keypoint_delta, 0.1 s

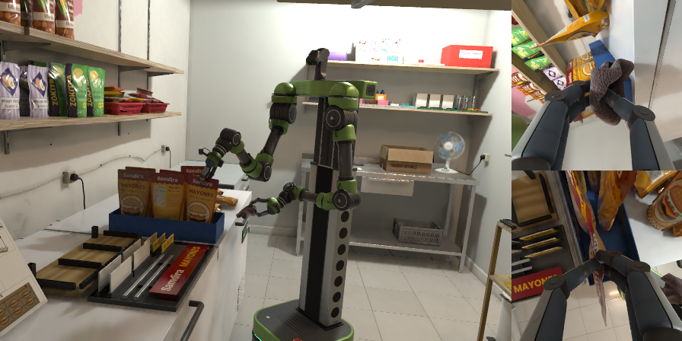R -215 369 1778, -40 91 13, 30 -1 95, 0, tips 0 -4 144, 12 7 146, -12 9 149. L 10 537 2007, -98 7 -21, 15 90 -42, 0, tips 0 11 145, 12 -7 147, -12 -5 147. Base. Camera 1477, 1 17 99, 100 -6 0

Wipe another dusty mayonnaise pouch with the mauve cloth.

R500501500490500467510500532t500476501i500522500m500519497 L500500500499496501501504498t500478489i500520490m500518491 B500500500
